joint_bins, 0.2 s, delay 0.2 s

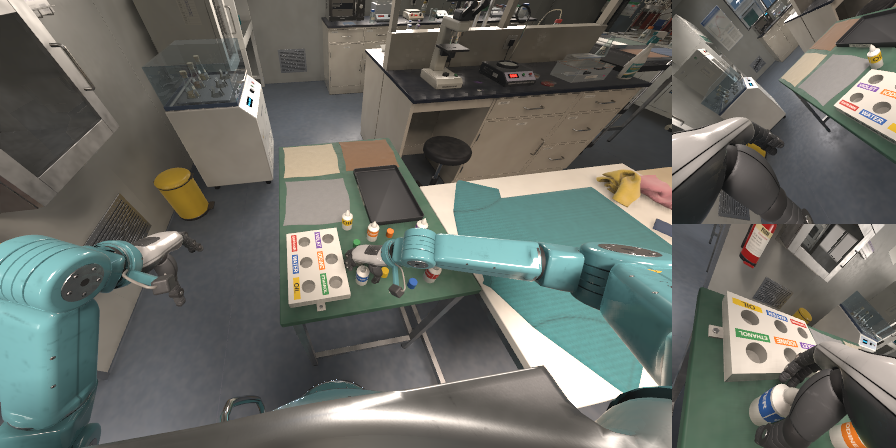R joints 51 48 -82 109 39 -42 26, 413 -128 850, 0 0 -100, 69 73 0, 60, tips 15 10 124, 21 84 125, 4 84 125. L joints 12 26 -4 144 22 -110 24, 379 254 1020, 0 0 -100, -100 0 0, 96, tips 15 12 123, 21 -106 124, 4 -106 125. Torso joints 376. Base. Head -8 50. Camera 123 -11 1428, 64 -9 -77, -14 -99 0

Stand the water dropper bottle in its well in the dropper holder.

128 128 128 128 128 128 128 131 128 130 128 128 126 128 128 126 128 128 128 128 128 128 128 128 255 128 128 128 128 128 128 128 128 128 128 128 128 128 128 128
